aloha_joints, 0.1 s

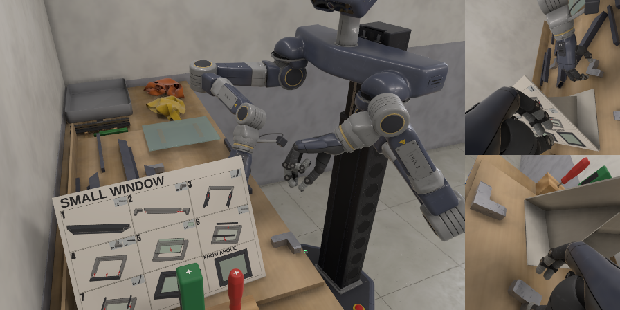R joints 13 91 -96 103 56 -61 44, 441 77 82, 15 -11 -98, 61 80 0, 42, tips 15 19 124, 24 75 125, 6 75 125, -10 40 66, -21 39 59. L joints 80 70 -39 115 99 -93 -38, 399 298 259, 42 7 -90, -46 87 -15, 5, tips 15 -37 125, 24 -57 125, 6 -57 125, -10 -41 66, -21 -39 59. Torso joints 553. Base. Camera 844 847 749, -39 -76 -51, -89 46 -1
[1.393, 1.218, -0.685, 2.014, 1.722, -1.629, -0.666, 0.05, 0.015, -0.037, 0.125, 0.024, -0.057, 0.125, 0.006, -0.057, 0.125, -0.010, -0.041, 0.066, -0.021, -0.039, 0.059, 0.233, 1.592, -1.680, 1.796, 0.983, -1.072, 0.760, 0.43, 0.015, 0.019, 0.124, 0.024, 0.075, 0.125, 0.006, 0.075, 0.125, -0.010, 0.040, 0.066, -0.021, 0.039, 0.059, 0.553, 0.000, 0.000, 0.000]

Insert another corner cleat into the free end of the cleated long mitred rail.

[1.393, 1.218, -0.685, 2.013, 1.721, -1.629, -0.667, 0.05, 0.015, -0.036, 0.125, 0.024, -0.056, 0.125, 0.006, -0.056, 0.124, -0.010, -0.041, 0.066, -0.021, -0.040, 0.059, 0.232, 1.563, -1.703, 1.786, 0.947, -1.056, 0.767, 0.43, 0.015, 0.019, 0.124, 0.024, 0.075, 0.125, 0.006, 0.075, 0.125, -0.010, 0.040, 0.066, -0.021, 0.039, 0.059, 0.553, 0.000, 0.000, 0.000]
